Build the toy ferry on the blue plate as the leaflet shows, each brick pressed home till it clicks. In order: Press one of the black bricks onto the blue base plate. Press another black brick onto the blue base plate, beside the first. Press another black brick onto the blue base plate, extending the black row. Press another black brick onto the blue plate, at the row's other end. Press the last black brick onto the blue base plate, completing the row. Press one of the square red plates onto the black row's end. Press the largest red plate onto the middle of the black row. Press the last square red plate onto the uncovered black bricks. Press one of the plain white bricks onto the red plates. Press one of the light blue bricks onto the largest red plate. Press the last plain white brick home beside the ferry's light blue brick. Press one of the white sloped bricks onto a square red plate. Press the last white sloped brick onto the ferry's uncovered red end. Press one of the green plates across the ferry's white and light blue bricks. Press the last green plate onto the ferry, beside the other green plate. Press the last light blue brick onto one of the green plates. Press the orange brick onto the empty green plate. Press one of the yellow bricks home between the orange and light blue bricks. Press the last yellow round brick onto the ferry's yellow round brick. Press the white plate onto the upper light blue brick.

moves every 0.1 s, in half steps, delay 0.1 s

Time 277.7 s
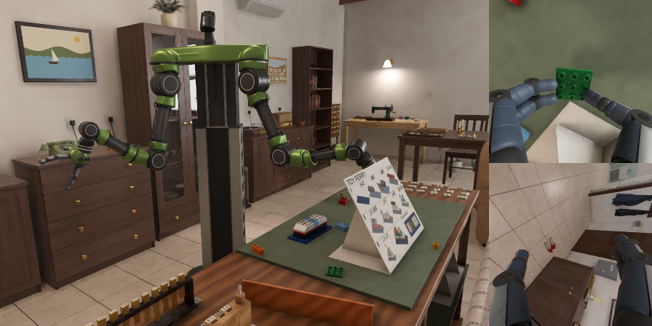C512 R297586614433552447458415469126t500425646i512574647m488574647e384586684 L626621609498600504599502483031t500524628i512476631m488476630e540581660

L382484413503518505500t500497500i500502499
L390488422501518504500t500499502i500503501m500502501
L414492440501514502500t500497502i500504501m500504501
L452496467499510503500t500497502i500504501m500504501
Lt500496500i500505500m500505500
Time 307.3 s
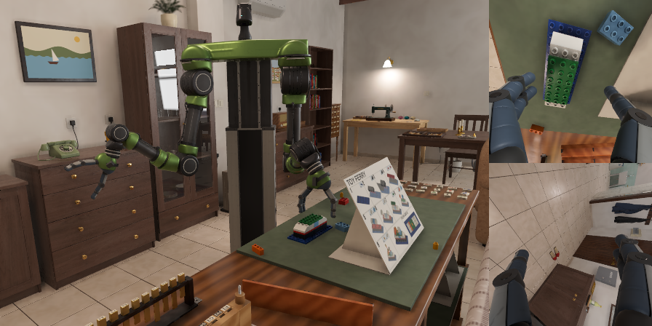C512 R340586580433552447458415469126t500425646i512574647m488574647e428586651 L565615563496600493583500445097t500558646i512443647m488443647e555588659

Lt500489500i500511500m500512500
Lt500489500i500511500m500512500
Lt500488500i500512500m500512500
R501494502 L501494502t500488500i500512500m500512500
R501482502e500484500 L501482502t500488500i500512500m500511500e500484500
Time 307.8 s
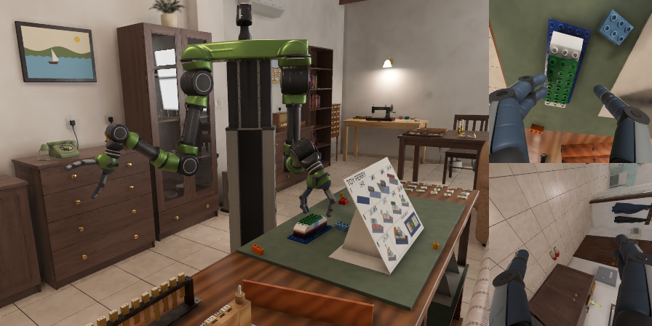C512 R340586580433552447458415469126t500425646i512574647m488574647e428586651 L565615563496600493583499444063t500541646i512460647m488461647e555588659

R501464502e500466500 L501466502t500497500i500502500m500502500e501466502
R501448502e500450500 L501450502t500499500i500501500m500501500e500450500
R502436503e496444498 L502438503t500499500i500501500m500501500e501446497
R502434503e495444496 L502436503t500494499i500505499m500505499e501446497
R501438502e496446498 L501440502t500493499i500506499m500506499e501446497
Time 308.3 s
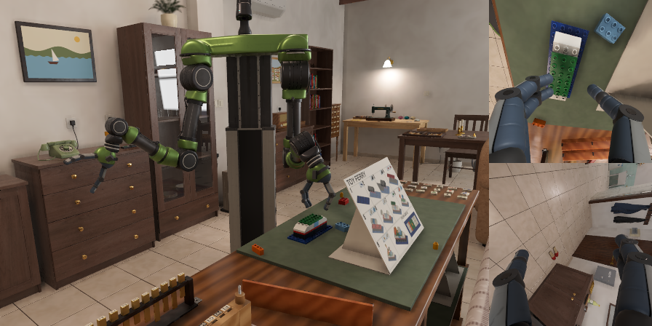C512 R340577580433552447458415469126t500425646i512574647m488574647e428577650 L565606563496600493583499444050t500534646i512466647m488467647e555579658

R501442502e499446498 L501444502t500499500i500501500m500501500e499446498
R501446502e500446500 L501446502t500497500i500503500m500503500e500446500
R501446502e500446500 L501446502t500501501i500500501m500500501e500446500
R501444502e500446500 L501446502t500501500e500446500
R501444502e500446500 L501446502m500499500e500446500
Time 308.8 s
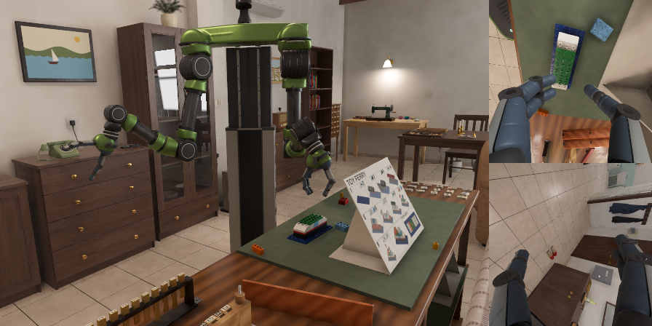C512 R340565580433552447458415469126t500425646i512574647m488574647e427565650 L565594563496600493583499444041t500529646i512471647m488471647e555567658

R501448502e501446502 L501448502t500501500e501446502
R501458502e505448504 L501458502e501446504
R502474503e505464504 L501474502e501462504
hold
R502496503
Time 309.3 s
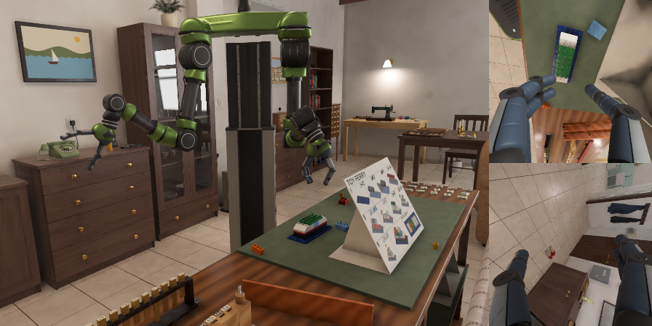C512 R340556580433552447458415469126t500425646i512574647m488574647e428556651 L564585563496600493583500444043t500531646i512470647m488471646e555558659

hold
hold
hold
L509510503501490502500
L518522505502480503500
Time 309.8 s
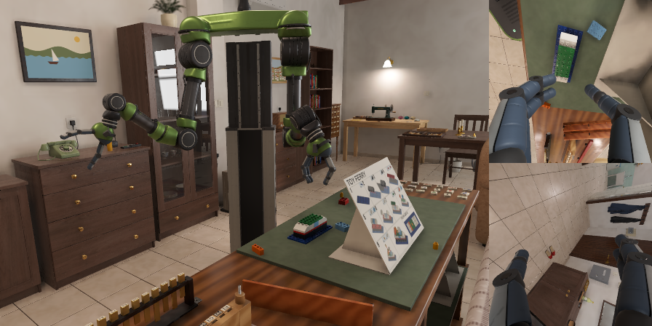C512 R340556580433552447458415469126t500425646i512574647m488574647e428556651 L565585563496600493584500445043t500531646i512470647m488471646e555558659

L529540507506464506500
L540554509507450507500
L549570513509436506500
L558580514511428505500
L563586518510422501500
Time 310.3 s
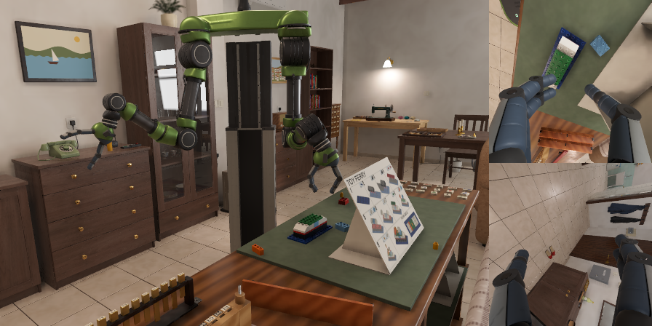C512 R340556580433552447458415469126t500425646i512574647m488574647e428556651 L573597565493600496598506480043t500531646i512470647m488470646e554558655

L564588520509420499500
L563588523507420496500
L563586523506422494500
L557582524506430491500
L549572520504442492500
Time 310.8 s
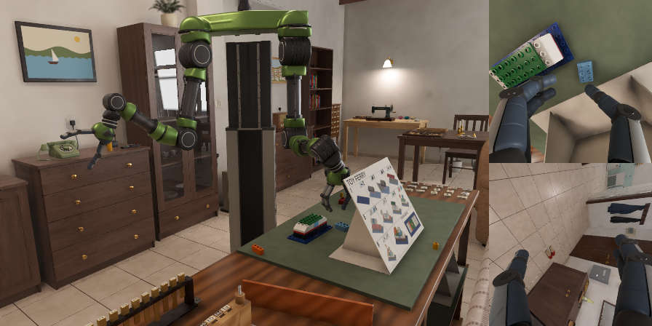C512 R340556580433552447458415469126t500425646i512574647m488574647e428556651 L586616569497600498593504537043t500531646i512470647m488470646e555558648

L534558515503460493500
L521542510502476496500
L509524506
hold
hold
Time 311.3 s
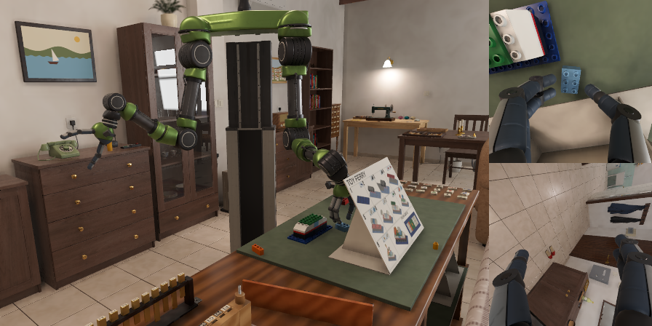C512 R340556580433552447458415469126t500425646i512574647m488574647e428556651 L591625571500600500584500554043t500531646i512470647m488470646e556558645

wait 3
L501500502
hold
hold
L501514502500498500500
L501526502
L501534502
L499530503
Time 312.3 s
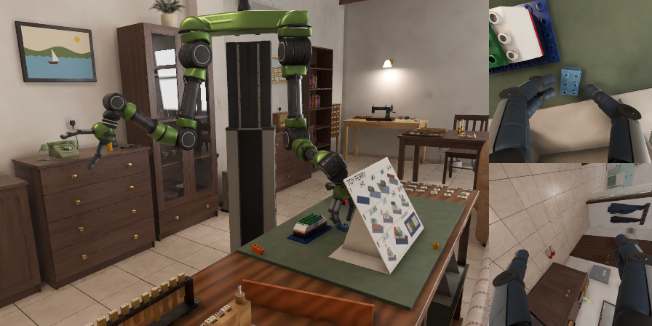C512 R340556580433552447458415469126t500425646i512574647m488574647e428556651 L591628571500600500584500555043t500531646i512470647m488470646e556558644

L499520503
hold
L501502502
Lt500496500i500505500m500504500
L501500502t500495500i500506500m500505500
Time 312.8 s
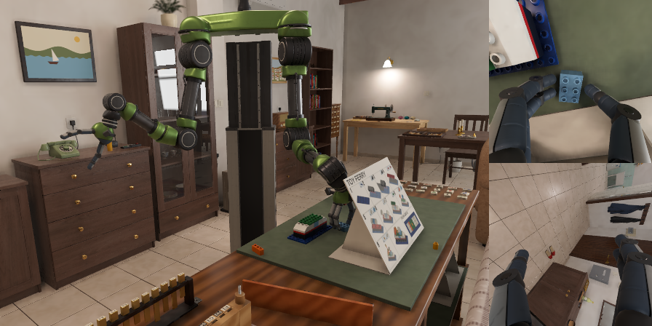C512 R340556580433552447458415469126t500425646i512574647m488574647e428556651 L591632571500600500584500555043t500531646i512470647m488471646e556558644

Lt500495500
Lt500495500i500506500m500505500
Lt500495500i500506500m500505500
Lt500495500i500506500
Lt500500499i500501499m500501500
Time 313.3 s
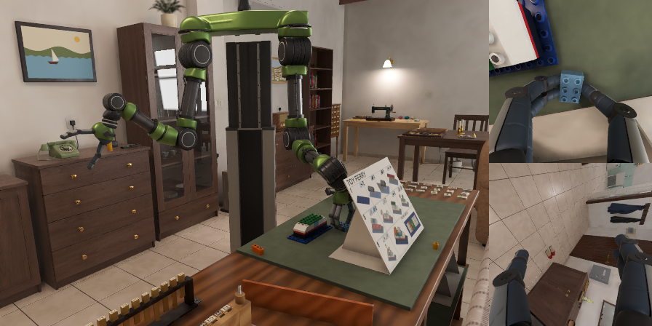C512 R340556580433552447458415469126t500425646i512574647m488574647e428556651 L591632571500600500584500555029t500524646i512478647m488477647e556558644

Lt500490497i500508497m500507498
Lt500480492i500516494m500514495
Lt500473488i500521492m500520493
Li500521492m500520493
Lt500476489i500522491
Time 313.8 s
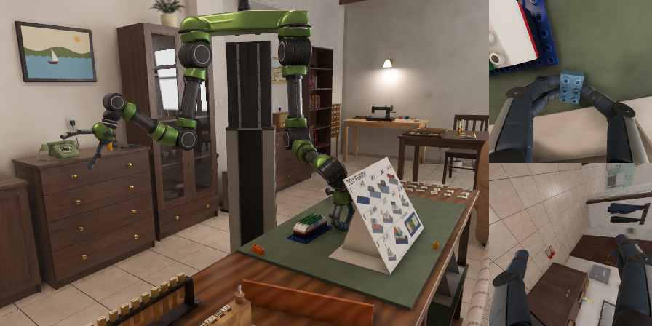C512 R340556580433552447458415469126t500425646i512574647m488574647e428556651 L591632571500600500584500555025t500521644i512479647m488478646e556558644

hold
hold
L501480502
L498460497
L482444473502500499500
L462440446503502501500
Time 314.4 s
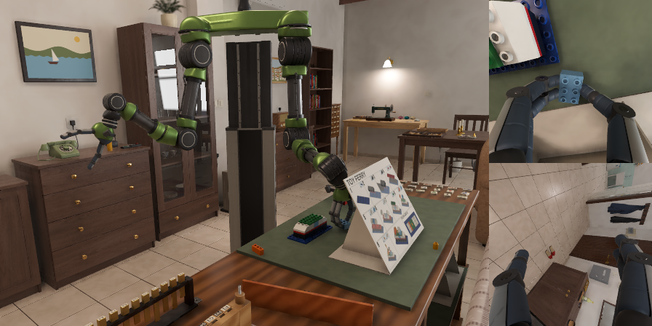C512 R340556580433552447458415469126t500425646i512574647m488574647e428556651 L590627570500600500584500555025t500521644i512479646m488478646e556558644

L436454415504504502500
L416470400505506504500
L401490395503506505500
L390500398502506503500
L384506402499506503500
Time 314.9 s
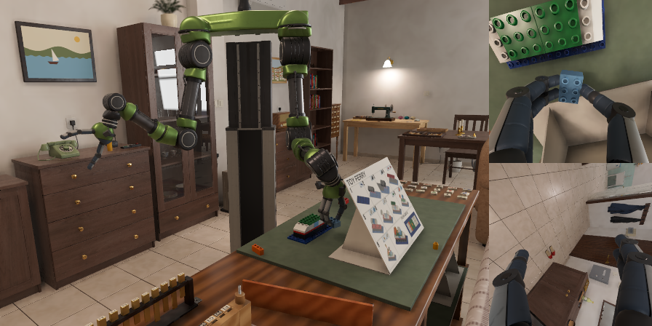C512 R340556580433552447458415469126t500425646i512574647m488574647e428556651 L573621550499600503586500552025t500521644i512479646m488478646e555555625

L380508407498506501500
L376508412497504499500t500477490m500521492
L378508418496504498500
L394518436494502499500
L419530455494502499500
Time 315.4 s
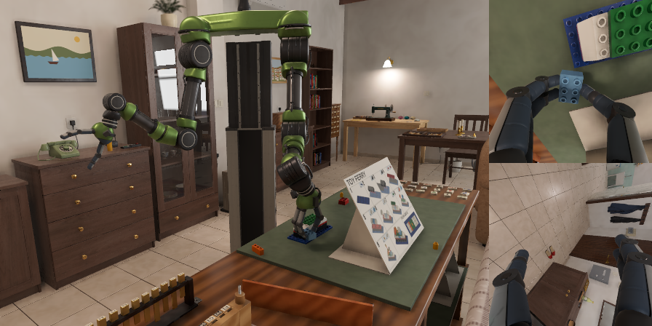C512 R340556580433552447458415469126t500425646i512574647m488574647e428556651 L547623531500600502587499549025t500521644i512479646m488478646e546546604

L454540475
L481540489
L497530499
L501520502
L502512503
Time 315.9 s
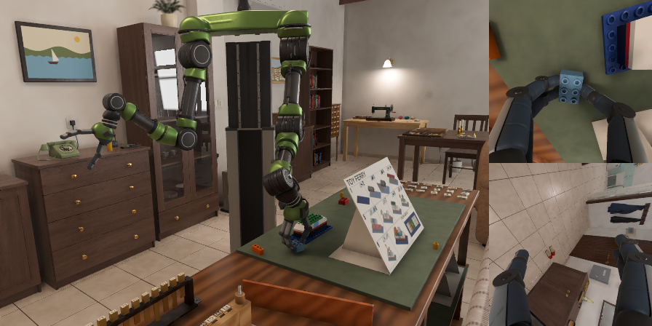C512 R340556580433552447458415469126t500425646i512574647m488574647e428556651 L541631528500600500587500548025t500521644i512479646m488478646e543541597

L501508502
hold
hold
hold
Lt500482493i500517494m500516494
Lt500494498i500506498m500506498
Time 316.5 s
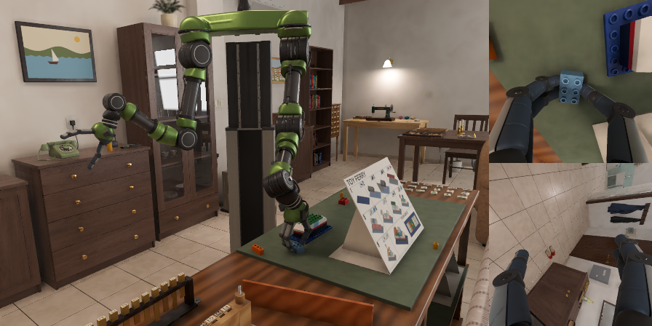C512 R340556580433552447458415469126t500425646i512574647m488574647e428556651 L541632528500600500587500548025t500521644i512479646m488478646e542541597

Lt500501500i500499500m500499500
Lt500502500i500498500m500498500
Lt500502500i500496500m500496500
Lt500503500i500496500m500496500
Lt500506500i500494500m500494500
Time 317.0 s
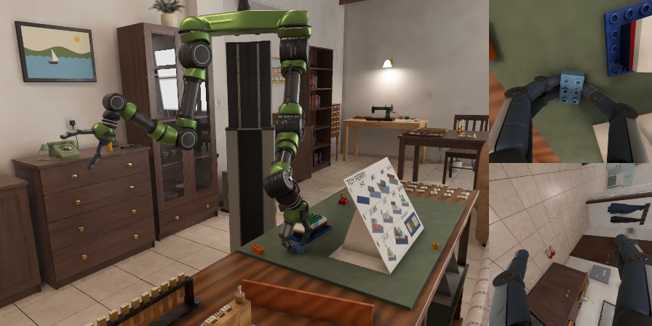C512 R340556580433552447458415469126t500425646i512574647m488574647e428556651 L540632528500600500587500548031t500525644i512476646m488476646e542541596

Lt500505501i500495500
Lm500497501
hold
Lt500501500
hold
L502496503
L502482503
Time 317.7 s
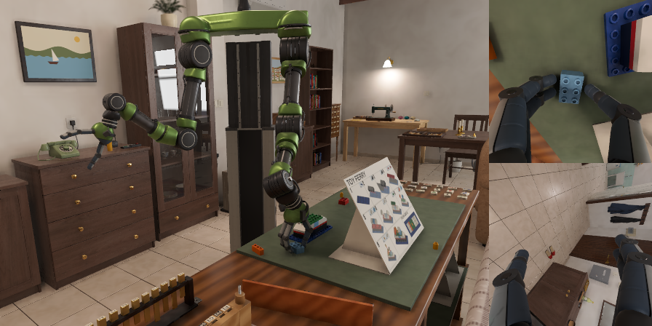C512 R340556580433552447458415469126t500425646i512574647m488574647e428556651 L540632528500600500587500548043t500531645i512471646m488470647e542541597

L501464502500502500500t500504500i500495500m500496500
L501452497501518504500t500508500i500492500m500492500
L501450494503536508500
L503460493503558512500
L502474496502570513500
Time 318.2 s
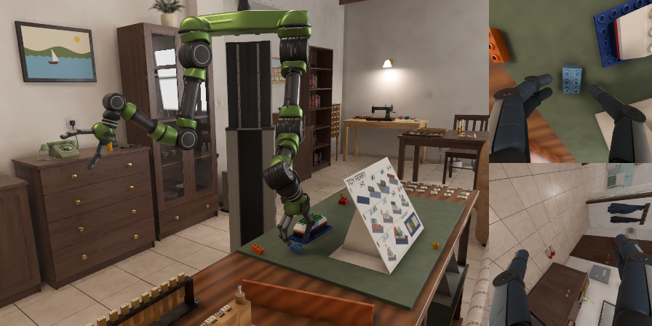C512 R340556580433552447458415469126t500425646i512574647m488574647e428556651 L540624527497600501594503533057t500538645i512464646m488463647e544545602

L502486496502578513500
L502494499498582511500
L501498502497584509500
L502500506494584506500
L502500506494582502500
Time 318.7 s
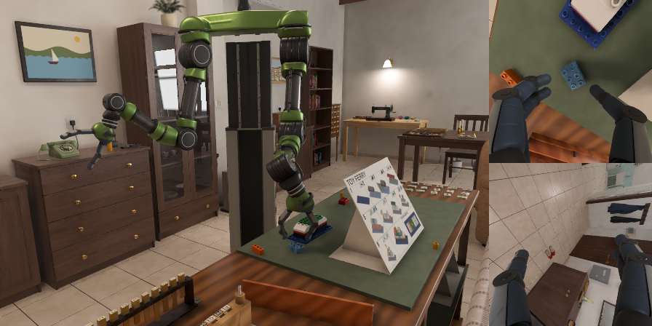C512 R340556580433552447458415469126t500425646i512574647m488574647e428556651 L540622526490599505596511473058t500538645i512463646m488463647e546550612

L502502506493582500500
L502504506491582497500
L503506508489580495500
L503506508489570491500
L503508508489560491500
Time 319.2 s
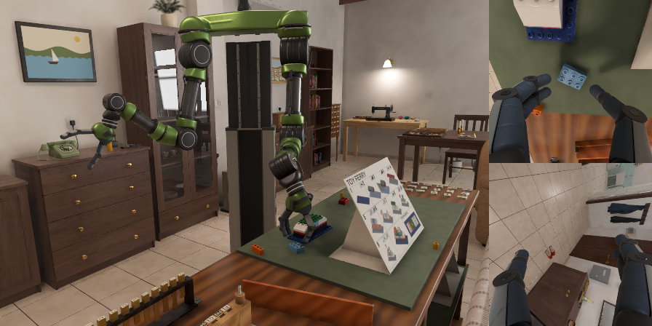C512 R340556580433552447458415469126t500425646i512574647m488574647e428556651 L540623527496600504564505424058t500538645i512463646m488463647e549554623

L503512505491542494500
L503516505495526496500
L502512503
hold
hold
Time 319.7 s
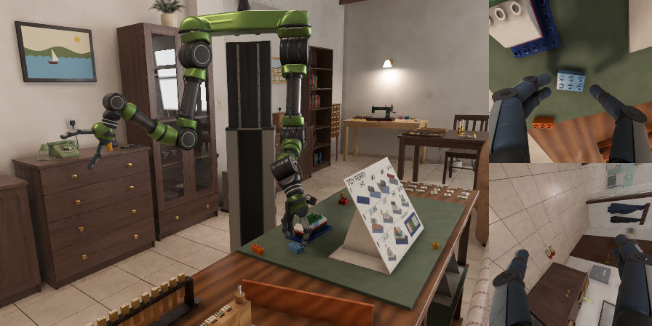C512 R340556580433552447458415469126t500425646i512574647m488574647e428556651 L541626528500600500548500412058t500538645i512463646m488463647e550555627

hold
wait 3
L503512501498502501500
L502524499
L502532499
L503530501
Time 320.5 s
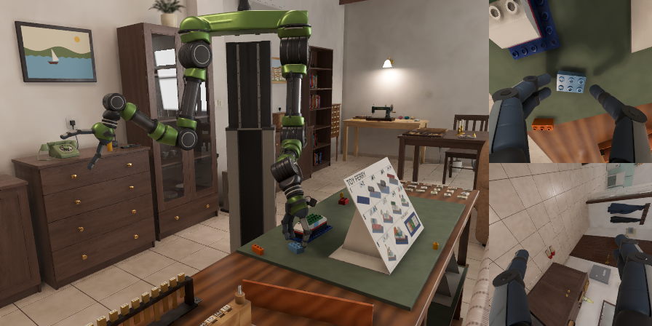C512 R340556580433552447458415469126t500425646i512574647m488574647e428556651 L541628528500600500547500412058t500538645i512463646m488463647e550555626

L501520502
hold
hold
Lt500496500i500504500m500504500
Lt500495500i500505500m500505500
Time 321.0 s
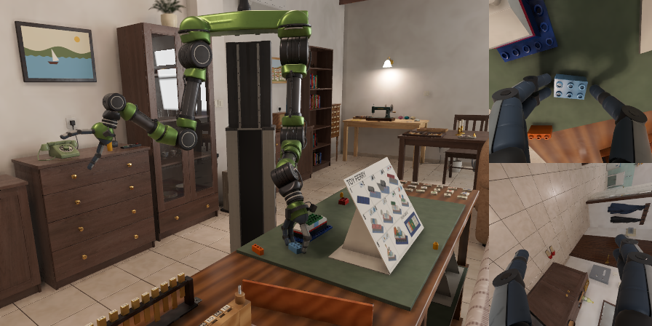C512 R340556580433552447458415469126t500425646i512574647m488574647e428556651 L541631528500600500547500412057t500538645i512463646m488463647e549555626

Lm500505500
Lt500495500i500505500m500505500
Lt500495500i500505500m500505500
Li500505500m500506500
Lt500501500i500501500m500502500
Lt500491498i500507499m500508498
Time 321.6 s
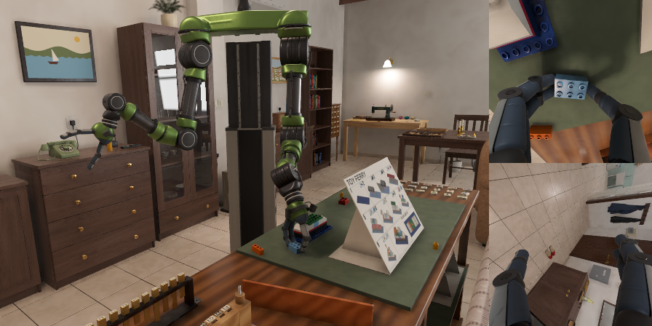C512 R340556580433552447458415469126t500425646i512574647m488574647e428556651 L541631528500600500547500412045t500532645i512470647m488470647e549555626

Lt500480494i500514496m500515496
Lt500472490i500520494m500521494
Li500520494
Lt500474491i500521494m500522493
hold
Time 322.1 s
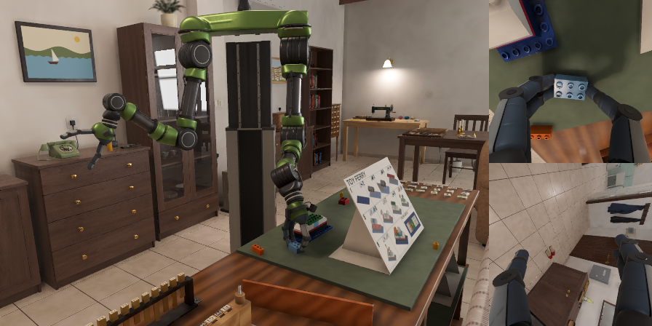C512 R340556580433552447458415469126t500425646i512574647m488574647e428556651 L541631528500600500547500412041t500529644i512471646m488471647e549555626

hold
L501484502
L502466503
L508440512499496498500
L518426527499492498500
L530424555499482496500
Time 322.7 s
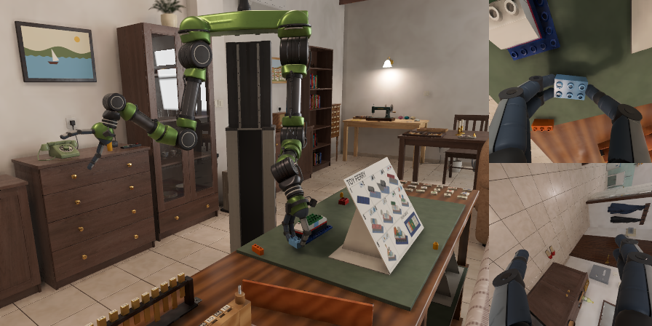C512 R340556580433552447458415469126t500425646i512574647m488574647e428556651 L541625529500600499548499412041t500529644i512471646m488471647e550556627

L542432585501474497500
L548450607503466498500
L551466615503462501500
L546482609504462502500
L538492593504466502500
